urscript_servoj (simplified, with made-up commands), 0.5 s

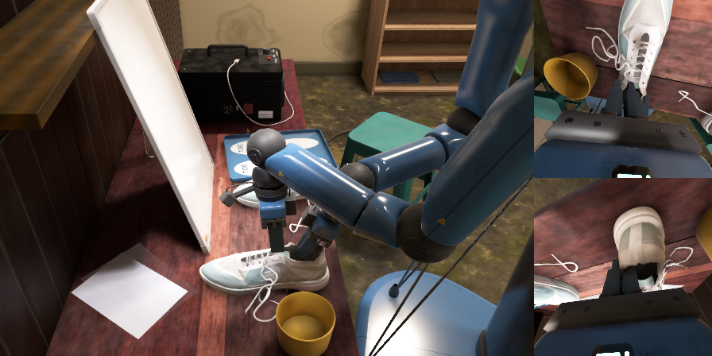R joints -44 -7 97 -15 -70 40, 394 15 57, 42 6 -91, -12 99 1, 8. L joints -22 11 92 -2 -112 -144, 440 78 125, -14 9 -99, 24 -96 -12, 10. Torso joints 497. Base. Camera 293 772 825, 19 -78 -60, -97 -25 1
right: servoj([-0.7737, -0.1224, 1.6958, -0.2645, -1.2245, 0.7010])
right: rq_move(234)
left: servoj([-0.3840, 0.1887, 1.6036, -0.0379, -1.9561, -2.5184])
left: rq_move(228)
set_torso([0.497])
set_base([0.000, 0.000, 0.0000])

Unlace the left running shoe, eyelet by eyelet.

right: servoj([-0.7703, -0.1236, 1.6865, -0.2632, -1.2162, 0.6999])
right: rq_move(255)
left: servoj([-0.4706, 0.4060, 1.1424, -0.0213, -1.9581, -2.4383])
set_base([0.000, 0.000, -0.0001])
